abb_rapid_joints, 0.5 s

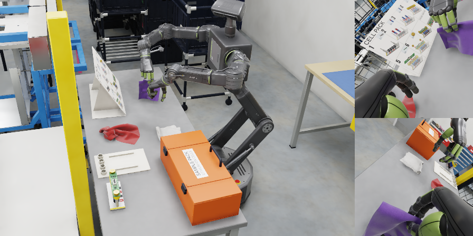R joints 84 34 -83 89 109 -60 -40, 490 -39 127, 1 6 -100, 3 100 6, 0, tips 16 43 122, 23 58 125, 5 58 125, -10 43 56, -22 42 51. L joints 117 63 -116 104 107 -47 -9, 502 242 178, 2 -3 -100, -71 70 -3, 44, tips 15 -17 124, 24 -76 125, 6 -77 125, -10 -40 66, -22 -39 59. Torso joints 418. Base. Camera 888 2026 1257, -23 -80 -55, -97 25 3
T_ROB_R: MoveAbsJ [84.2,34.4,-83.1,89.4,109.1,-60.4,-39.6], vmax, fine, tool0;
T_ROB_R: g_MoveTo 0.0;
T_ROB_R: Set_thumb [15.6,43.0,122.5];
T_ROB_R: Set_index [23.1,57.7,124.7];
T_ROB_R: Set_middle [5.4,58.0,124.7];
T_ROB_R: Set_ring [-9.9,42.9,56.1];
T_ROB_R: Set_little [-21.7,41.6,50.9];
T_ROB_L: MoveAbsJ [116.9,62.7,-116.3,103.8,106.9,-46.6,-9.0], vmax, fine, tool0;
T_ROB_L: g_MoveTo 44.4;
T_ROB_L: Set_thumb [14.6,-17.0,124.3];
T_ROB_L: Set_index [23.5,-76.4,125.4];
T_ROB_L: Set_middle [6.1,-76.6,125.2];
T_ROB_L: Set_ring [-10.0,-40.2,66.0];
T_ROB_L: Set_little [-21.6,-39.4,59.3];
Set_torso [417.6];
Set_base [0.0,0.0,0.0];

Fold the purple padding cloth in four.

T_ROB_R: MoveAbsJ [79.7,40.2,-80.3,90.3,112.1,-59.8,-46.1], vmax, fine, tool0;
T_ROB_R: Set_thumb [17.6,57.9,116.3];
T_ROB_R: Set_index [21.6,48.7,121.4];
T_ROB_R: Set_middle [5.2,49.2,120.6];
T_ROB_R: Set_ring [-10.1,42.3,55.6];
T_ROB_R: Set_little [-21.1,41.0,51.2];
T_ROB_L: g_MoveTo 44.7;
T_ROB_L: Set_thumb [14.7,-17.6,124.3];
T_ROB_L: Set_index [23.5,-75.9,125.4];
T_ROB_L: Set_middle [6.0,-76.1,125.2];
T_ROB_L: Set_ring [-10.0,-40.9,65.6];
T_ROB_L: Set_little [-21.4,-39.6,59.0];
Set_base [0.2,0.0,0.0];
